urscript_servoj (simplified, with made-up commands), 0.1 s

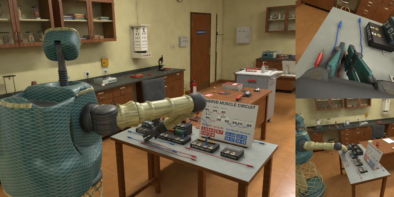R joints 94 42 53 97 -11 -16 89, 791 -60 31, 23 78 -58, 96 -28 0, 11. Torso joints 678. Base. Camera -900 -942 817, 87 44 -24, 44 -90 -4
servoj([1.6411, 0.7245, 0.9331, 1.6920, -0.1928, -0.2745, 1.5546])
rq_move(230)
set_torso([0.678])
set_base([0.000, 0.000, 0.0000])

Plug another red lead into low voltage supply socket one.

servoj([1.6376, 0.7227, 0.9325, 1.6908, -0.1931, -0.2717, 1.5536])
rq_move(255)
